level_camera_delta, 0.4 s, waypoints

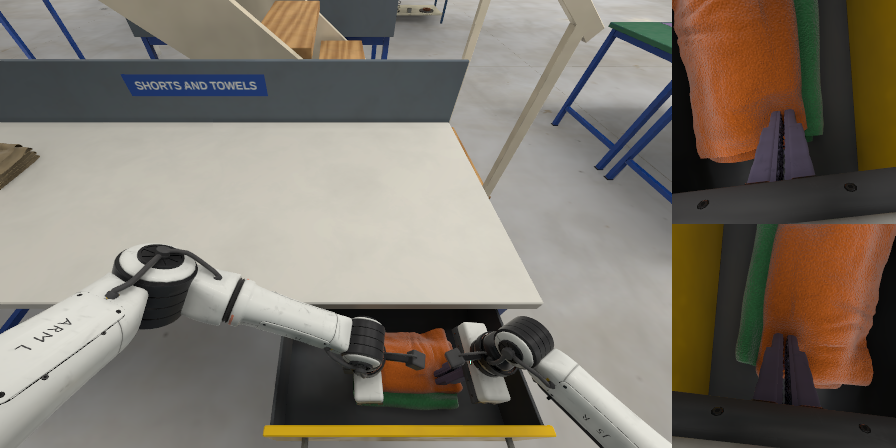R 238 689 139, -19 98 1, 0 -1 100, 4. L 76 692 138, 13 99 1, 0 1 -100, 3. Base. Head 0 49. Camera 1356, 0 76 65, 100 0 0

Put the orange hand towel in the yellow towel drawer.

R502502514508500499503 L497501515508499502504
